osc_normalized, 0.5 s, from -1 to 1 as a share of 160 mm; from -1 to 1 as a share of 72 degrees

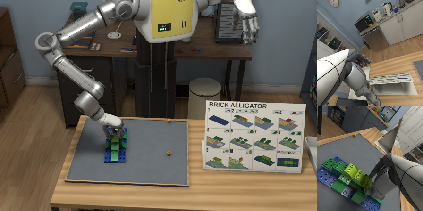R 454 -408 73, 2 0 -100, 31 95 1, 13, tips 15 31 133, 16 72 135, 7 48 68, -11 46 60. L 577 97 552, 0 0 -100, -100 0 0, 104, tips 9 10 133, 25 -112 135, 6 -113 135, -11 -113 131. Base. Camera 1781 -711 1222, -76 29 -58, 36 93 1

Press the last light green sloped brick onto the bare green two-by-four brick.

[-0.001, 0.002, -0.033, 0.000, 0.000, 0.000, 1.00, 0.013, 0.001, -0.001, 0.000, 0.000, 0.000, 0.000, 0.000, 0.000, 0.000, 0.000, 0.000, 0.000, 0.003, 0.000, 0.000, 0.000, 0.000, -1.00, 0.000, 0.000, 0.000, 0.000, 0.000, 0.000, 0.000, 0.000, 0.000, 0.000, 0.000, 0.000, 0.000, 0.000, 0.000]
